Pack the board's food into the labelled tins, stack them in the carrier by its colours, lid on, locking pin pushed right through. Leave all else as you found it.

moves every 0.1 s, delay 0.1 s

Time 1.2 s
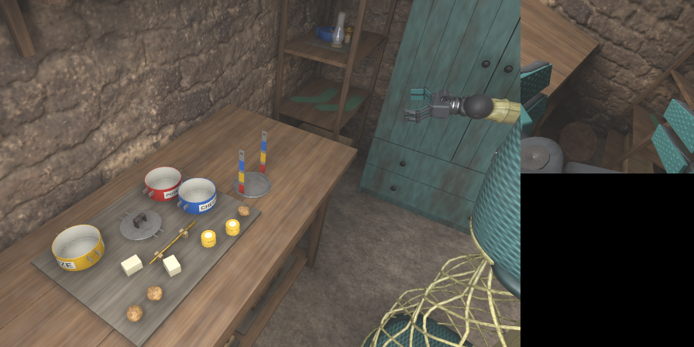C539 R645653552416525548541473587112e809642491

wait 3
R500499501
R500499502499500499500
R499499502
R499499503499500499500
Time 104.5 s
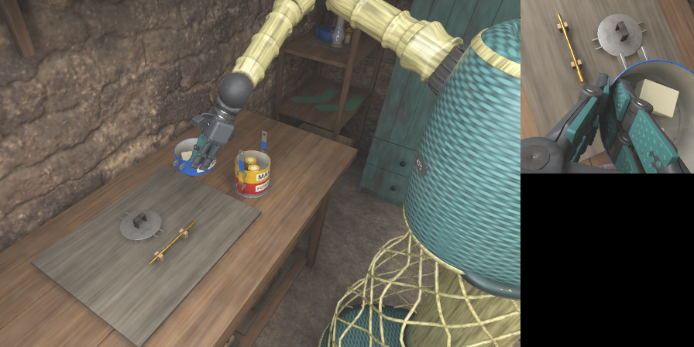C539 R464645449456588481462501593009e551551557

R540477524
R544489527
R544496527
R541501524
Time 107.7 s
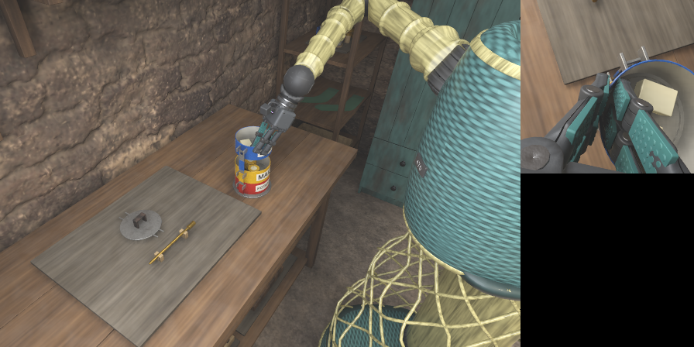C539 R505655474457588481460500592009e593569582

hold
R500510499
R500521499
R500522500
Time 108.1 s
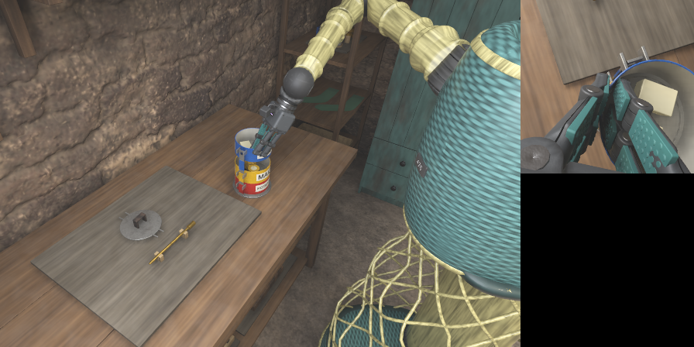C539 R505659474456588481460500592009e591570582

R501517500
R502513499
R501510499
hold
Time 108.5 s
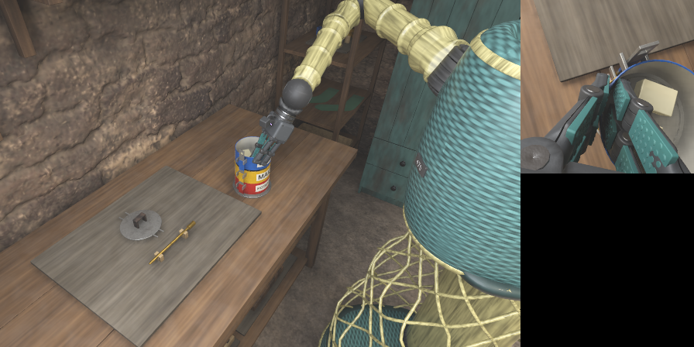C539 R505666474456588481460500592009e589572581

hold
hold
R501500499500500500515
hold
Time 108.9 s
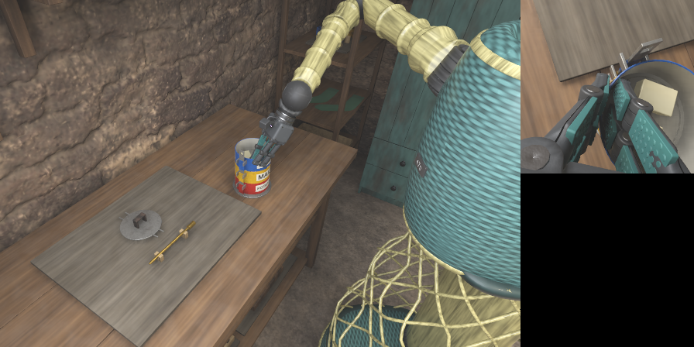C539 R505666474456588481460501592014e589572581

hold
R500500500
hold
hold
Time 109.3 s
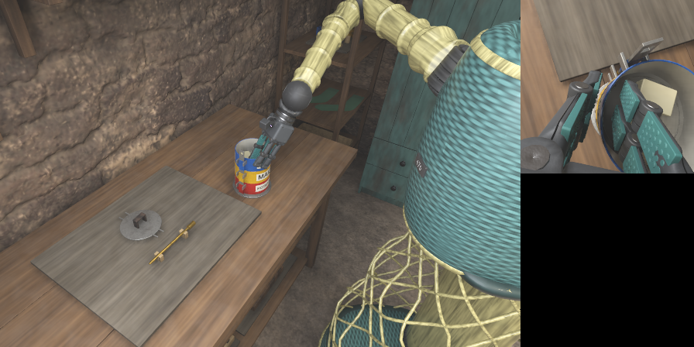C539 R505666474456588481460500592024e589572581

hold
R500487499
R500472499
R500459499500499500500
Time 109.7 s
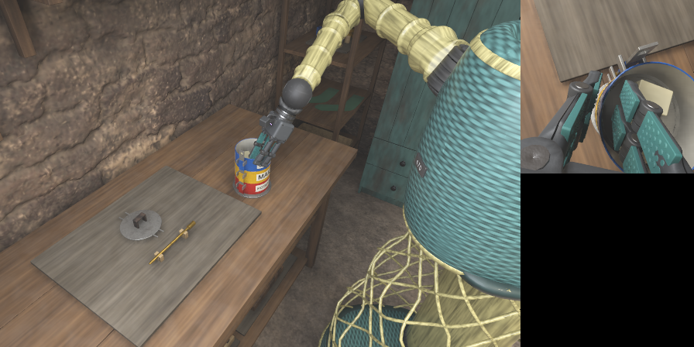C539 R505661474456588481460500592024e591570582

R497455498500497500540
R481462491500494501540e492485495
R464475484500492500538e469480488
R453487479500492500500
